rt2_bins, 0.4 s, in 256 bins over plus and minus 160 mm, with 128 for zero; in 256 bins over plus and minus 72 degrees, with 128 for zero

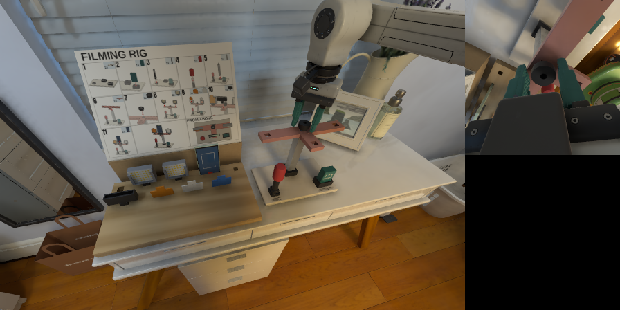R 946 31 976, 0 0 -100, -50 -87 0, 40. Base. Head 4 44. Camera 524 200 1254, 71 5 -70, 7 -100 0

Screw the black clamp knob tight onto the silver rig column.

0 128 128 127 128 128 158 146 128 128 128 128 128
